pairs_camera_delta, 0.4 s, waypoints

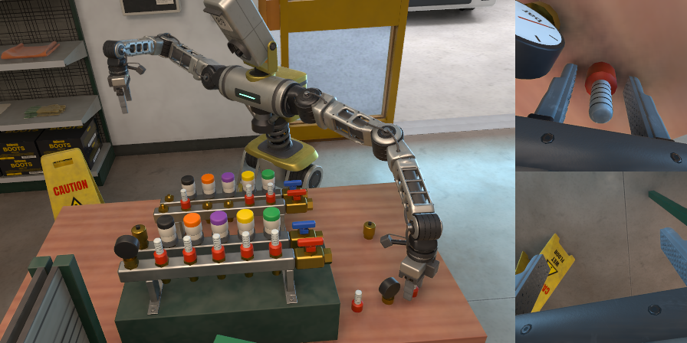R -498 -258 1669, 5 84 54, 13 53 -84, 110. L 403 304 1138, 5 84 54, 66 -43 61, 48. Base. Camera 1759, -5 -84 -54

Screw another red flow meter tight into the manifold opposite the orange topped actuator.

R: position x=+0 y=+0 z=+0 | L: position x=-1 y=+3 z=+2 rotation rx=+0.4 ry=+0.0 rz=-0.1 grip=-48
